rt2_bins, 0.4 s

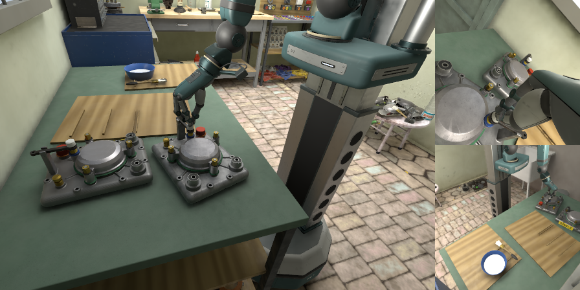R 488 -15 925, 0 0 -100, 100 -7 0, 0, tips 15 41 124, 24 49 125, 7 49 124. Base. Camera 695 501 1251, -40 -70 -59, -88 47 6

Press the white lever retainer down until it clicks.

0 128 128 136 128 128 128 255 128 130 128 128 128 128 128 128 128 128 128 128
